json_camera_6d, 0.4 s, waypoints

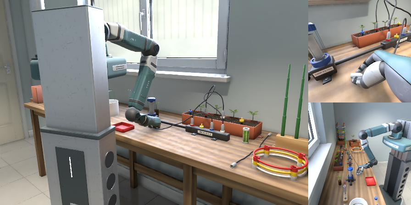R -5 142 1396, -4 48 88, 100 -3 6, 3, tips 15 33 124, 16 60 126, 6 44 73. Base. Camera 459, -2 -98 -22
{"arm": {"position": [-0.005, 0.142, 1.396], "rotation": [-0.060, -0.879, 0.473, 0.997, -0.034, 0.063], "gripper": 0.003, "thumb": [0.015, 0.033, 0.124], "index": [0.016, 0.060, 0.126], "middle": [0.006, 0.044, 0.073]}, "base": [0.000, 0.000, 0.000]}

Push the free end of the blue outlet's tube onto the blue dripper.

{"arm": {"position": [-0.005, 0.144, 1.396], "rotation": [-0.041, -0.919, 0.393, 0.999, -0.032, 0.030], "gripper": 0.001, "thumb": [0.015, 0.035, 0.124], "index": [0.016, 0.058, 0.125], "middle": [0.006, 0.044, 0.072]}, "base": [0.000, 0.000, 0.000]}
